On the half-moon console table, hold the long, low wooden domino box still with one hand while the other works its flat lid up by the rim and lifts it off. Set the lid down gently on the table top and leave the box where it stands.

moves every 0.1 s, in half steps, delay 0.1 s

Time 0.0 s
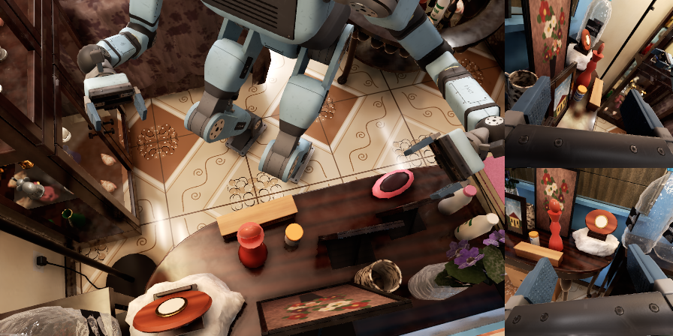C565 R421679365548507413419465453094e398736485 L583680331412507453453475585094e626719444

hold
E490500
E466500
E439500
E423500
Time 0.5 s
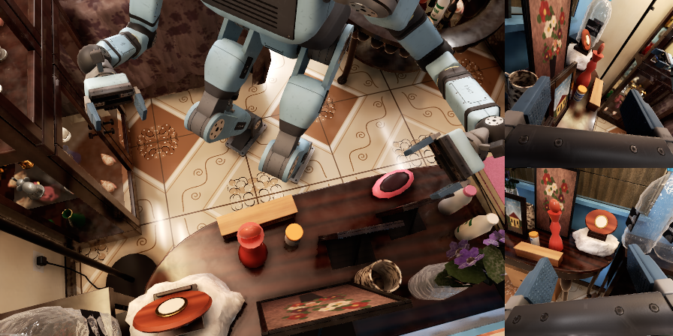C565 R421679365548507413419465453094e398736485 L583680331412507453453475585094e626719444

E430499
hold
hold
hold
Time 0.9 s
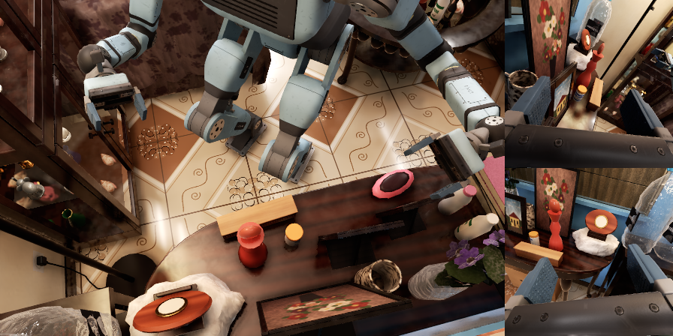C565 R421679365548507413419465453094e398736485 L583680331412507453453475585094e626719444

hold
hold
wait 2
R513508489504494504500 L482506502501502494500
R526516474507486509494 L459514505503504486493
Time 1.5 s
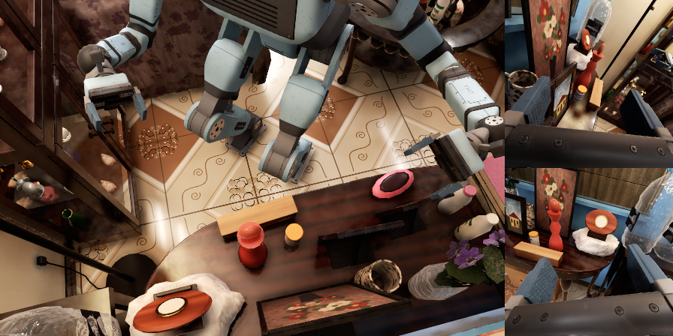C565 R422680364550509414421464451094e398736484 L581680332412509453453476585094e627719444

R542528457513476513500 L433524506506506478500
R555538448519468518491 L413530509507508470488
R561544445520466520500e479470420 L405534510507510468500
R561546445520466520496 L405536510507510466496
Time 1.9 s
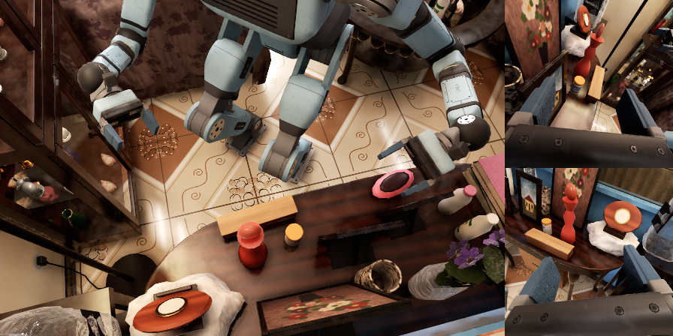C565 R433687353565525428438463431085e392730470 L563686333413528459454482587082e634713439

R559548445518466520500 L407538510507508466500
R557548447518466522496 L409540508507508466495
R557550449520464522500 L409542506507510466500
R555552448520464520496e515458413 L409544504509510469495
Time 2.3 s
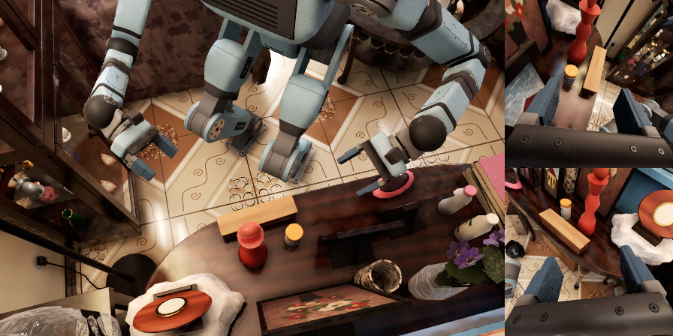C565 R446698341575545452465467413077e391722451 L543695335421551467456489589073e643704420

R550556450520466520500e525460416 L412546500509510469500
R550558454518468520500 L414548499507510466500e484480360
R546558456518468520500 L420550497507508468500
R542560459518468520500 L424550495507508468500e441518389
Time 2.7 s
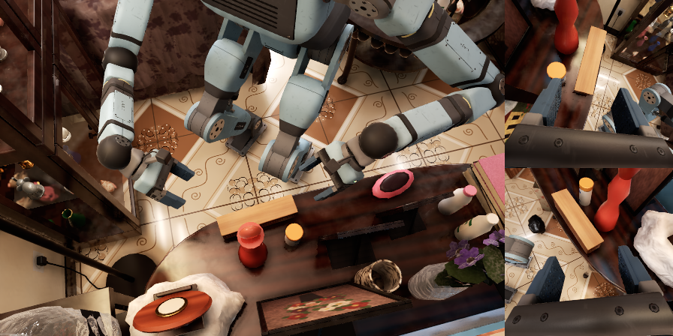C565 R457711331576561480493477403073e397712432 L524706335433570475460494592068e640700392

R539562461518468520500 L426556492507508468500e418542405
R539566461518468520500 L427560486507508468500e405550418
R535566465516470519500 L433562484507510470500e407544432
R528564472515472517500 L443558483506508472500e416534447
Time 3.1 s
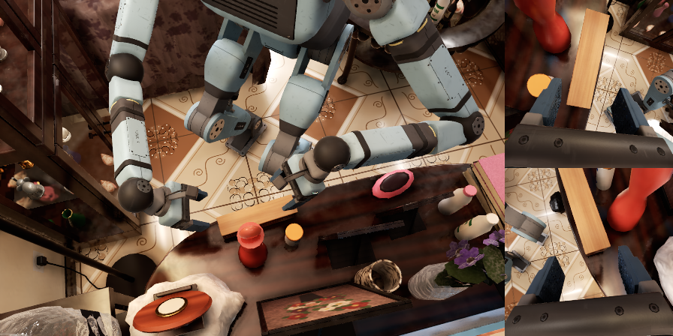C565 R465725322568573508519492402073e409700416 L508719333450585483465498594068e621709373

R520550482511478515500 L461546487504506478500e439524465
R511530487507486511500 L477530490503504486500
R504514494 L490514495
L496504498
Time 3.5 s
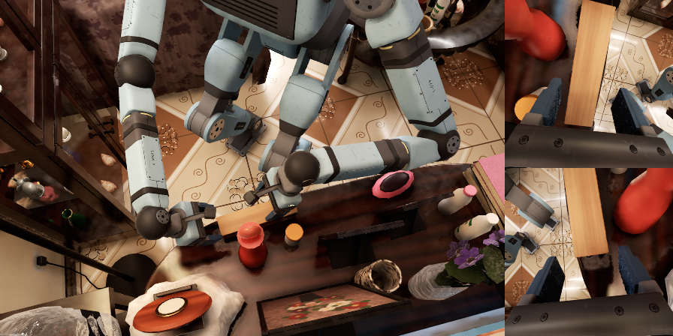C565 R468733319561576520531500405073e418692408 L502726330460591487468500595068e611713368

R498502500 L498500500500500500500
L500500500
R500502500
R504520500 L500508498
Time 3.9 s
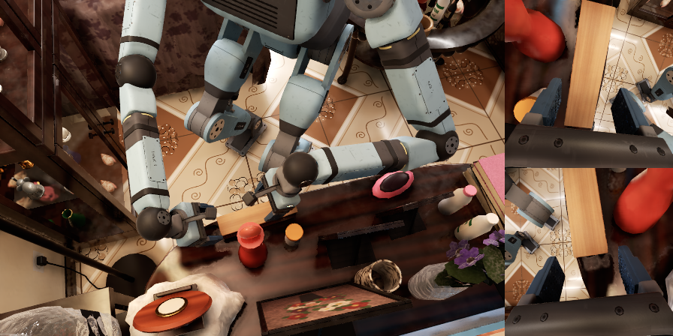C565 R468733319561577520531500405073e418692408 L502727330460591487468500595068e611713368

R506544501 L496520498
R508554501 L496532498
R506548501 L496536498
R504538500 L496532498500502500500
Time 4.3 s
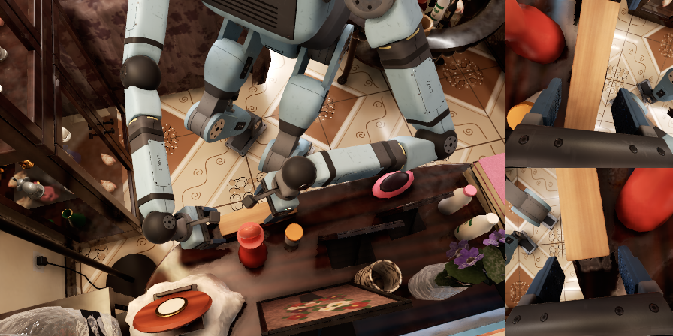C565 R470744319561576520531500405073e422693407 L501733330460591487468500595068e611714370

R502528500 L496524498
R502518500 L496520498
R502510500500500500460 L498520498
R500504500500500500460 L500516500
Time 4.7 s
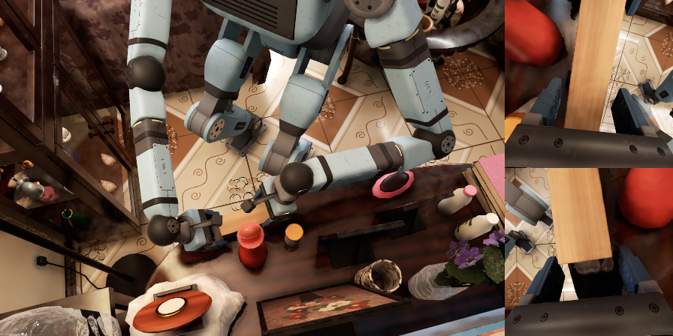C565 R470748319561576520531500405073e425693407 L501738329460591487469500595068e611715371

R500502500500500500460 L500510500
hold
R500500500500500500460
R500500500500500500490 L500500500500500500460
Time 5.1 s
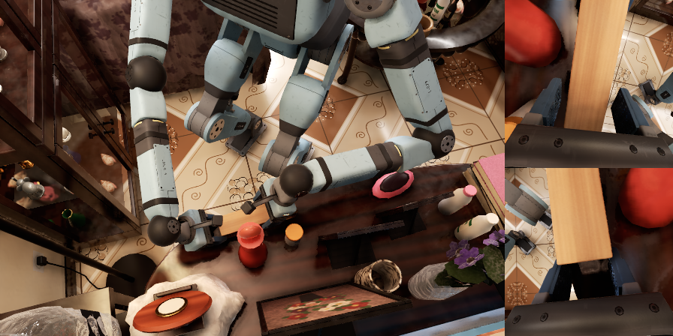C565 R470748319561576520531500405050e425693407 L501739329460591487469500595068e611716371

R500500500500500500490 L500500500500500500460
R500500500500500500490 L500500500500500500460
hold
L500502500500500500490
L500502500500500500490
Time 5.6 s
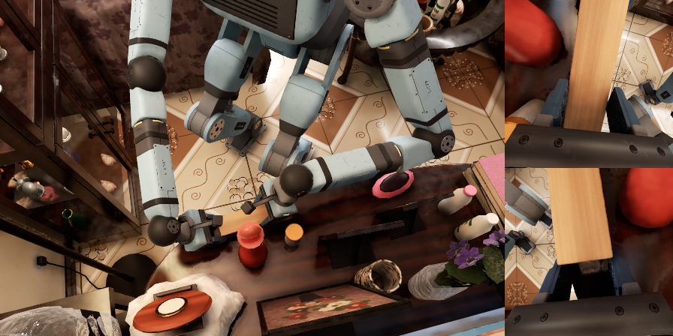C565 R470748319561576520531500405049e425693407 L501739329460591487469500595053e611716371

L500500500500500500490
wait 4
L500498500
L500494500
L500488500
L500484500
L502480502
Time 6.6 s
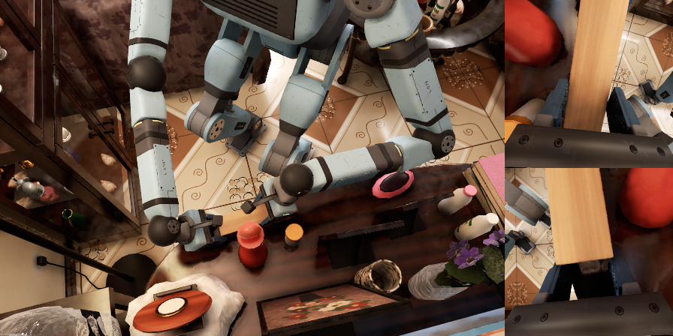C565 R470748319561576520531500405049e425693407 L501738329460591487469500595053e611715371

L506478503
L510478503
L510480503
L506488503
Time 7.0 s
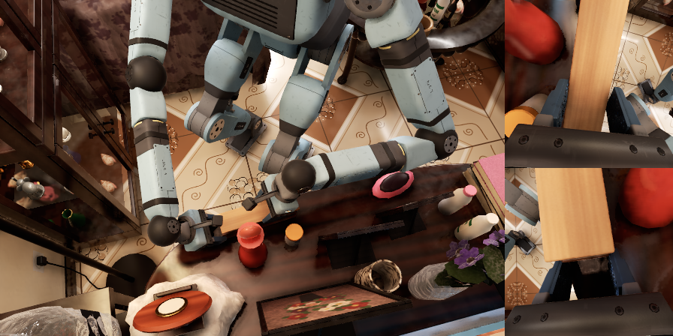C565 R470748319561576520531500405049e425693407 L502733330460591487469500595053e612714370

hold
hold
L520490506
L545480514e545478516
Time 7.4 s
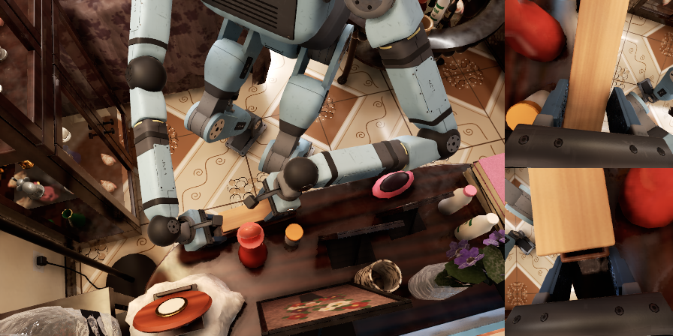C565 R470748319561576520531500405049e425693407 L503731330460591487469500595053e614712370

L570472522500498500500
L588472526500494500500
L598474524500490500500
R500500500500500500523 L601478521500486500500
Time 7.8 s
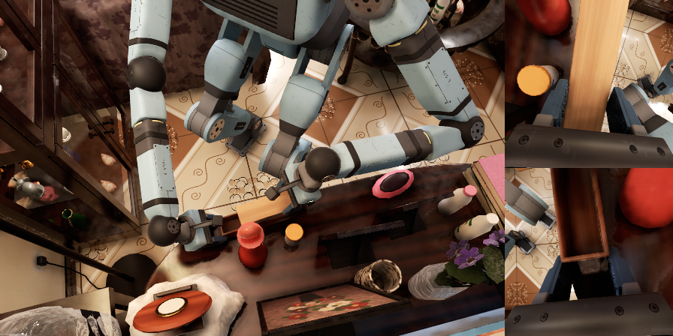C565 R470748319561576520531500405049e425693407 L520726335460590485466500594053e633699377

L593484516500484498500e593394540
L583490511500484498500e567432556
L580496507500482500500e545484586
L582506505500480500500e533504601
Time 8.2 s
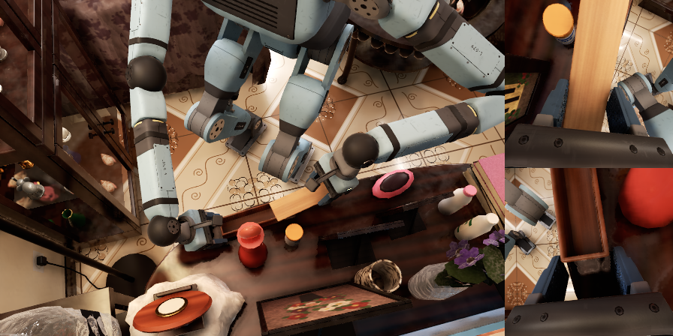C565 R470748319561576520531500405072e425693407 L537722338462591482457500590053e647685385

L574518502500482498500
L554534501500486498500
L528554498500490500500
L508572499
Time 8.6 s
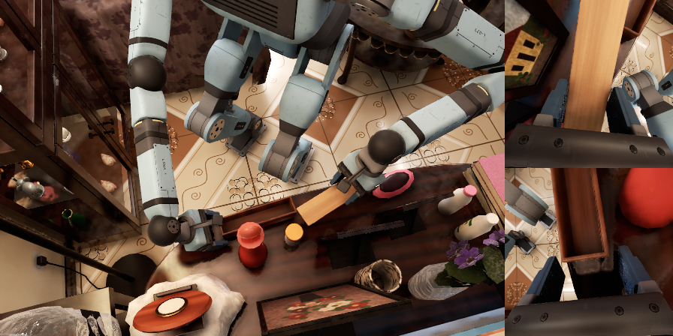C565 R470748319561576520531500405072e425693407 L553727339465591477445500583053e652687406

L498578498
L494574497
L494560499
L496542500
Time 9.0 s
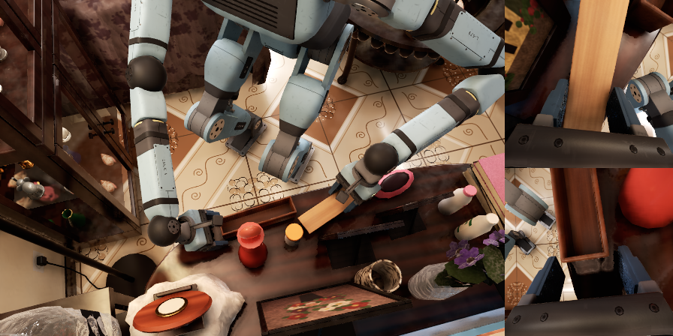C565 R470748319561576520531500405072e425693407 L553742338465591476444500583053e650692408

L500526500
L500514500
L500508500
L500504500
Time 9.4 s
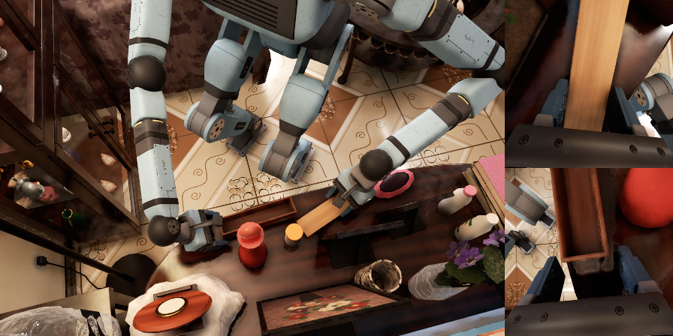C565 R470748319561576520531500405072e425693407 L552749338465591476444500583053e648695409

L500502500
hold
hold
L500502500500500500519
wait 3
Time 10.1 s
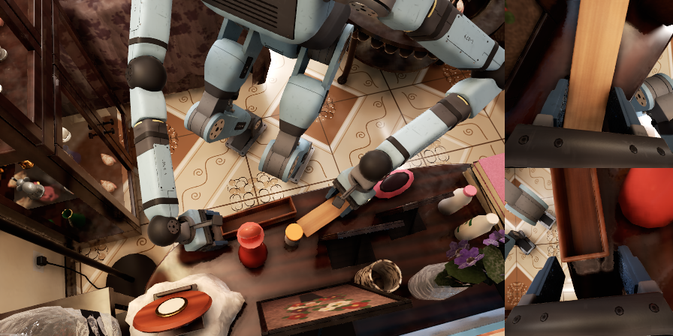C565 R470748319561576520531500405072e425693407 L552749338465591476444500583067e648695409

hold
L500500500
R498492500 L500494500
R496480500 L500482500
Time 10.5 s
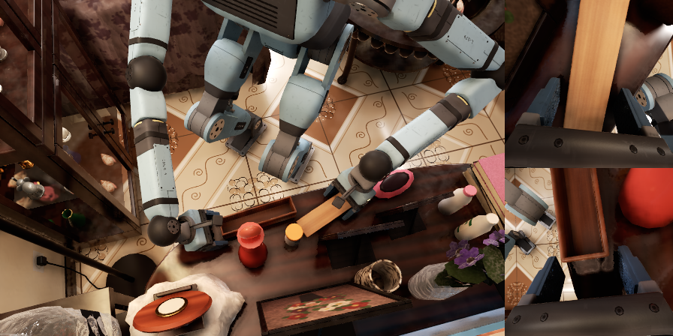C565 R470748319561576520531500405072e425693407 L552749338465591476444500583072e648695409

R492462503 L500464502
R485442513 L497446506
R478432524e446522525 L495434512
R471432536 L495430516
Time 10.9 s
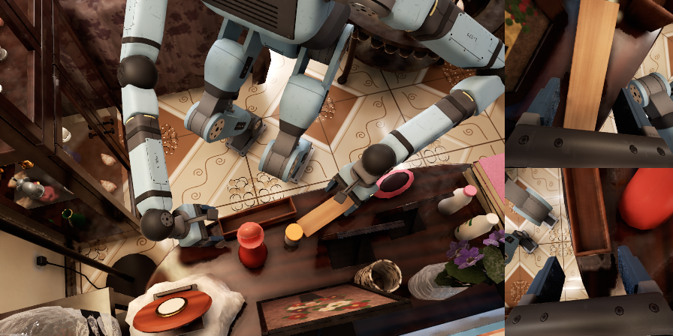C565 R467736322561577520531500405072e416695410 L552738339465591476444500583072e650692408

R468438543 L494432520e513476493
R468450547 L492438521
R472464544502500500500 L492450521
R481476531 L495466516
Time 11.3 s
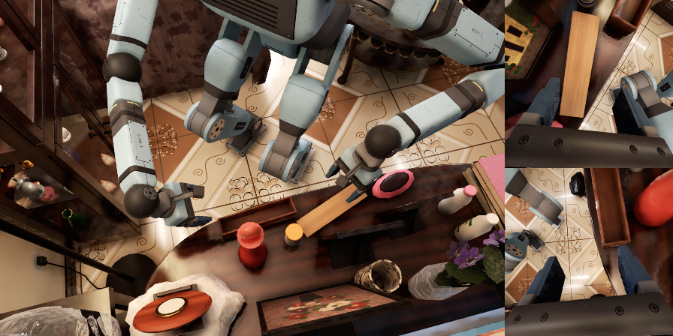C565 R461726331561577519531499405072e406699416 L551726343465591476444500583072e652688407

R490486517 L497482510
R495494508 L500494504
hold
hold
